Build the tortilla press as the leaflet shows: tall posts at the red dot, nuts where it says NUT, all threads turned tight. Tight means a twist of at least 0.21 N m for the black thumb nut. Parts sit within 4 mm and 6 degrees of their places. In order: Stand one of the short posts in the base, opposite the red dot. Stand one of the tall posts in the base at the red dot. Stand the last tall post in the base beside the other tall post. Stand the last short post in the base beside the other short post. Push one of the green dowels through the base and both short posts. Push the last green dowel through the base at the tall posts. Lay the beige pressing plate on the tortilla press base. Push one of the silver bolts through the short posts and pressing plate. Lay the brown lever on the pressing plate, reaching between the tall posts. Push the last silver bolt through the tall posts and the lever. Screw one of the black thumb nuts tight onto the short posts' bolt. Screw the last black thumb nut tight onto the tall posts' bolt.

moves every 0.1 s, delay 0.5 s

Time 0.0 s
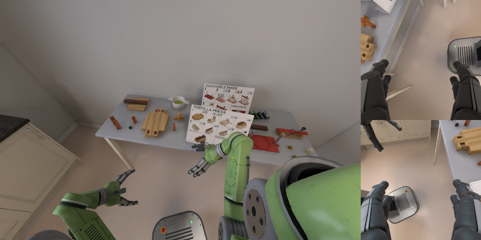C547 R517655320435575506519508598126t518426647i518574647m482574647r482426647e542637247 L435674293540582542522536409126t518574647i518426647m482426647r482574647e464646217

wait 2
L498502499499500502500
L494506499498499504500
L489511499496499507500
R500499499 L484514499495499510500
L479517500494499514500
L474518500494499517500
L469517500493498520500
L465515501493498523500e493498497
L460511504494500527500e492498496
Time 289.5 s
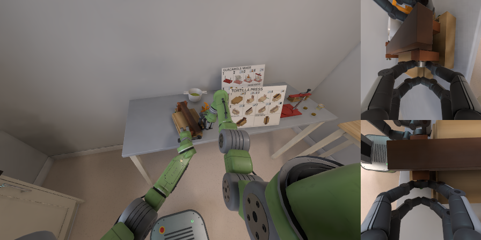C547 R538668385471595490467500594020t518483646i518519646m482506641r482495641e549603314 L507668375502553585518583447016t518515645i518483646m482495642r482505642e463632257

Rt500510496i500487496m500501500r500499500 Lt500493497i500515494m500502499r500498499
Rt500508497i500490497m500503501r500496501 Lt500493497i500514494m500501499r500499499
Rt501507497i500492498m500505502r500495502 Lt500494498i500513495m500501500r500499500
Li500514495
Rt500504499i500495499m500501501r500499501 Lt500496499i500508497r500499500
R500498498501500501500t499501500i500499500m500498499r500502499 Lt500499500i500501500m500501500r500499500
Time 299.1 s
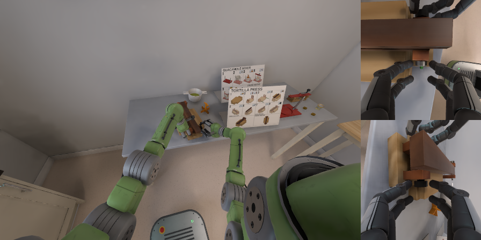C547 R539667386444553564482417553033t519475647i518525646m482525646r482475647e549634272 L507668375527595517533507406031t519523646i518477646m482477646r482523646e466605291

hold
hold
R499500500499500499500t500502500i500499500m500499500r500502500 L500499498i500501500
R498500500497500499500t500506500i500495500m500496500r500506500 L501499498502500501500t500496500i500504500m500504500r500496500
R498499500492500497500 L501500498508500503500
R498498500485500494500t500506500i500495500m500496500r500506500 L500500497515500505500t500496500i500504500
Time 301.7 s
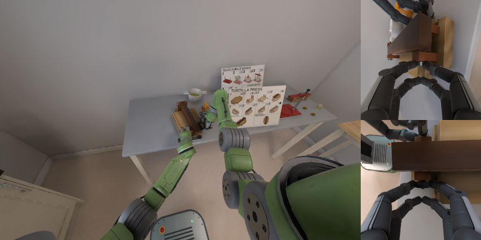C547 R539668386471595490467500594022t519484646i518522647m482509643r482494643e549602316 L508667375504553585519583447009t519510642i518485645m482495642r482506642e463631258

R501501496540500514500m500511503r500486503 L498498502462500487500
R502500497533501511500i500501500m500507502r500491502 L499496501469500489500t500500499
R501500498523501508500m500504501 L498497500479500492500t500497499i500503499
R500499498512500504500i500498500 L498498499490500496500
Ri500496500m500502500 Lt500497500i500503499
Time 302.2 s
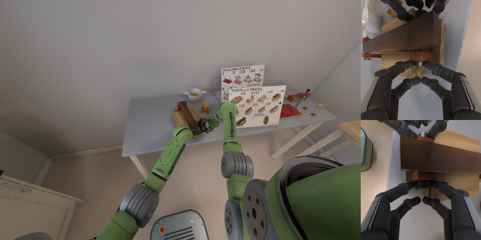C547 R538668386457586528470457585030t519480646i518526647m482512643r482490643e551619293 L508668376512580559528554421021t519515643i518478646m482492642r482509642e465621270

Ri500496500e500511501 Li500503499e501505503
Lt500497500
Li500504499
Lt500497499i500505499
hold
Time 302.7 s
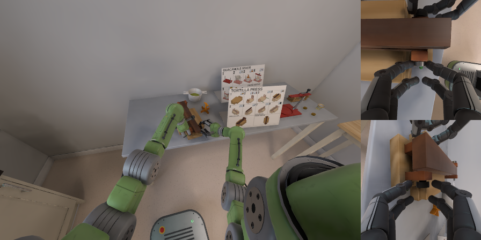C547 R538668386445554563481418554038t519476646i518529646m482524646r482476646e549633272 L508668375527595517533507406022t519516643i518479646m482490642r482510642e466603291

R499499500 L499499499
R499500503 L499499500i500506499
R498500504 L498499502
hold
R499499501 Lt500496498i500506498
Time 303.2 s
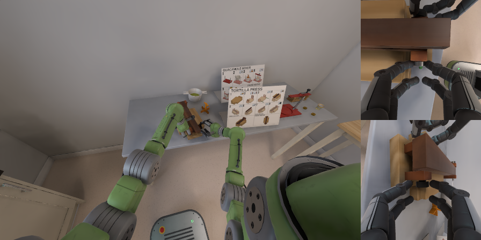C547 R538668386445554564481417553034t519476646i518525646m482525646r482476646e549635272 L508668375527595517533507406021t519515643i518478646m482490642r482510642e466604291

Li500506498
L499499499500500500500
Lt500495498
hold
hold
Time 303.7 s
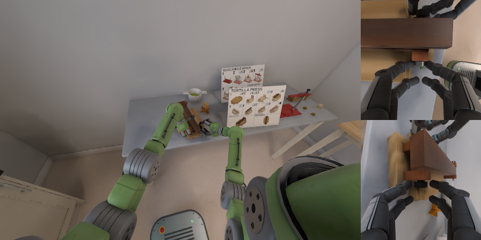C547 R538668387445554564481418553034t519476646i518525646m482525646r482476646e549635273 L507668376527595517533507406020t519516643i518480646m482490642r482510642e466604292

R500499498499500501500t499501500 L499499498501501500500t500501501i500503499m500493504r500507504
R499499498497501500500t499505500i500496500m500496500r500504500 L500499498503501501500t499505503i500501500m500492504
R499498499492501498500 L500499498508501503500t499490498i500523491m500515495r500485495e500514487
R498498500484500495500t500505500i500496500m500496500 L500500497514500505500t500473487i500542476m500538476r500462476
R498497501473499491500t500504500i500496500m500496500r500504500 L500502496525500509500t500462475i500550461m500548460r500452460
R498497502463500487500i500501500m500496500r500504500 L501502495535500512500t500465477i500546466m500536470r500464470
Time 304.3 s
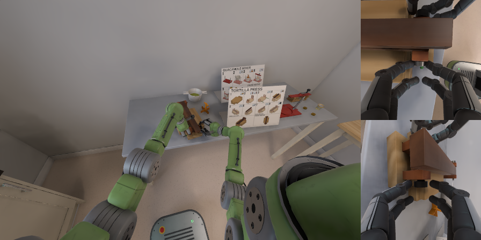C547 R538668388445554564481418553034t519476646i518525646m482525646r482476646e549635274 L507668376527595517533507406020t519515643i518480646m482490642r482510642e466604292

R499496502460500485500t500499500i500501500m500496500 L501502495537500513500t500468481i500543473m500532477r500468477
R499496502462500486500t500515494i500479492m500480492r500519492 L500502496536500512500i500544472m500533477r500467477
R499497502468500488500t500528485i500460479m500464479r500535480 L500502496531500511500t500468481i500546470m500534475r500465475
R499497501475500490500t500533481i500456472m500460473r500539473 L501501496525500509500
R499495500484500494500t500528485i500463479m500476485r500524485 L501500497516501505500t500472484i500543472m500531478r500469478
